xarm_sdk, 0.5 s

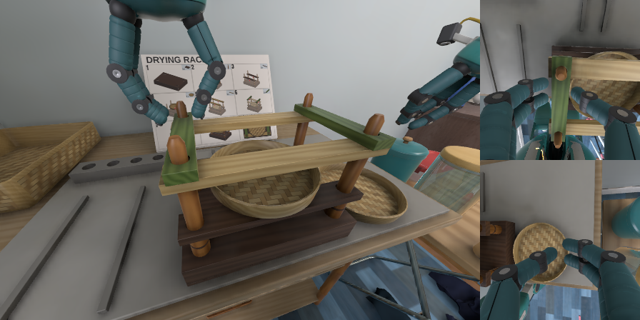R 397 -418 162, 35 19 -92, 6 -98 -18, 7, tips 0 -12 143, 12 11 145, -12 13 145. L 414 -5 207, -1 1 -100, -1 -100 -1, 29, tips 0 23 145, 12 -23 146, -12 -23 146. Base. Head -16 33. Camera 194 -24 264, 81 -22 -55, -27 -96 0
right.set_servo_cartesian([397.3, -418.4, 161.6, -168.8, -20.8, -0.5])
right.set_gripper_position(47)
right.move_thumb(0.0, -12.1, 142.9)
right.move_index(11.5, 11.3, 144.9)
right.move_middle(-11.5, 12.7, 144.6)
left.set_servo_cartesian([414.0, -5.1, 207.5, -179.5, 0.4, -0.7])
left.set_gripper_position(192)
left.move_thumb(0.0, 22.9, 145.0)
left.move_index(11.5, -22.8, 146.3)
left.move_middle(-11.5, -22.8, 146.5)
base.move(0.0, 0.0, 0.0)
head.move(-15.6, 33.2)

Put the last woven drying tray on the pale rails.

right.set_servo_cartesian([358.6, -425.0, 113.1, -165.5, -4.2, -13.1])
right.set_gripper_position(101)
right.move_thumb(0.0, -16.9, 145.7)
right.move_index(11.5, 15.2, 146.8)
right.move_middle(-11.5, 15.9, 146.6)
left.set_servo_cartesian([427.5, 36.9, 244.7, -183.4, -9.8, -14.2])
left.set_gripper_position(210)
left.move_thumb(0.0, 23.7, 144.9)
left.move_index(11.5, -23.4, 146.3)
left.move_middle(-11.5, -23.0, 146.4)
base.move(-0.1, -0.1, 0.0)
